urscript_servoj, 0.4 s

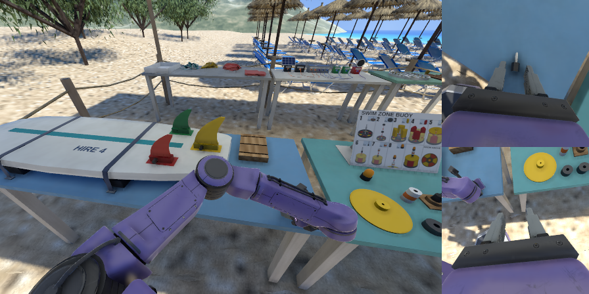R joints 132 99 89 132 73 102 -19, 402 -325 295, 58 27 -77, 42 -91 0, 45. L joints 94 -3 72 76 26 120 85, 553 -4 34, 43 47 -77, 73 -68 0, 40. Torso joints 597. Base. Head 30 36. Camera 126 44 589, 69 41 -59, 51 -86 0
servoj([2.3020, 1.7355, 1.5547, 2.3069, 1.2815, 1.7868, -0.3325]) # right
rq_move(132) # right
servoj([1.6464, -0.0469, 1.2563, 1.3189, 0.4520, 2.0866, 1.4907]) # left
rq_move(146) # left
set_torso([0.597])
set_base([0.000, 0.000, 0.0000])
set_head([0.5308, 0.6348])

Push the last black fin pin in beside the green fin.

servoj([1.6172, -0.0543, 1.2465, 1.2829, 0.4434, 2.0694, 1.5032]) # left
set_base([0.000, 0.000, 0.0005])
